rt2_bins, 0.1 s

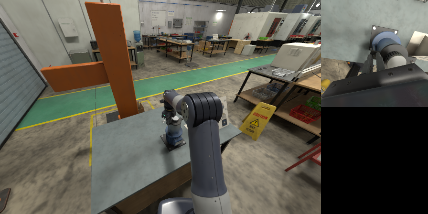R 579 143 1017, 0 -1 -100, 84 -54 0, 12. Base. Camera 28 160 1580, 79 6 -61, 8 -100 0

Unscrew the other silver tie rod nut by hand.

0 128 128 128 129 128 174 255 128 128 128
